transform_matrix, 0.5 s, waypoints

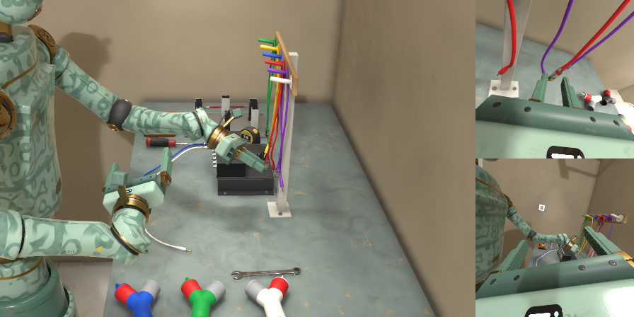R 389 -257 1136, 7 96 26, 91 -17 39, 110. L 674 47 963, 82 -43 -38, -32 -89 32, 27. Base. Camera 506 -1424 1759, 6 88 -46, 100 -5 3
right matrix: -0.415 0.907 0.068 0.389 -0.209 -0.167 0.964 -0.257 0.886 0.386 0.259 1.136; gripper: 0.110
left matrix: 0.473 -0.321 0.821 0.674 0.137 -0.893 -0.429 0.047 0.871 0.315 -0.378 0.963; gripper: 0.027
base: 0.000 0.000 0.000

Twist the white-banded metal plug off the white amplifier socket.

left matrix: 0.403 -0.149 0.903 0.626 0.353 -0.885 -0.303 0.046 0.845 0.441 -0.304 0.971
